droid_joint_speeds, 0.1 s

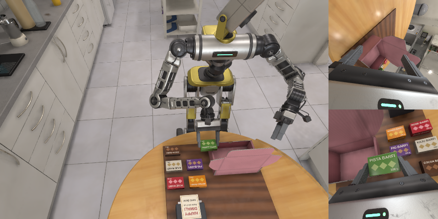R joints 27 25 -52 124 5 -94 -127, 442 -84 861, 66 4 -75, 7 -100 1, 79. L joints -3 48 -2 130 53 -57 -90, 442 220 921, 70 -44 -57, 48 -30 82, 110. Torso joints 390. Base. Camera 901 -267 1702, -63 -3 -78, -1 100 -3

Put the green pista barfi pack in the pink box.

[0.25, -0.67, -0.24, -0.69, -0.24, 0.01, 0.06, 0.32, -0.05, -0.02, -0.01, -0.02, -0.03, 0.05, -0.03, 0.00, 0.020, 0.000, 0.000, 0.00]
